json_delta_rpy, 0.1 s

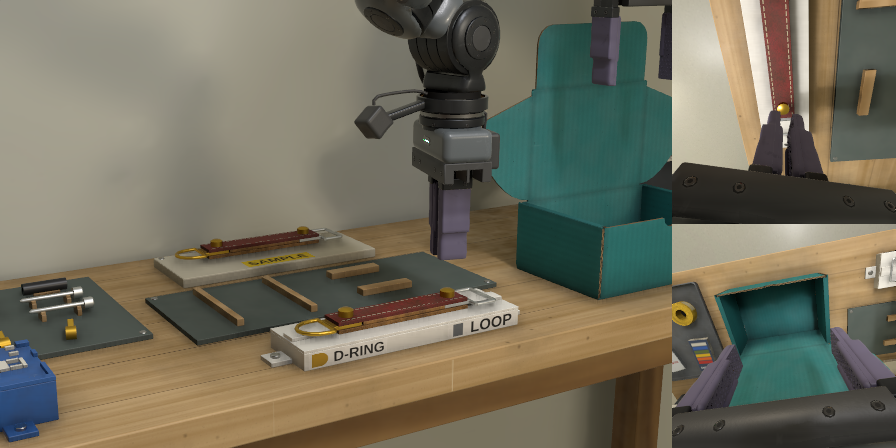R 253 20 237, 0 0 -100, 0 100 0, 94. L 230 297 80, 0 0 -100, 96 -27 0, 10. Base. Camera -569 899 358, 83 -49 -25, -51 -86 0

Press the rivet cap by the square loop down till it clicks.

{"left": {"position": {"x": 1.0, "y": 10.7, "z": 16.6}, "grip": 0.54}}
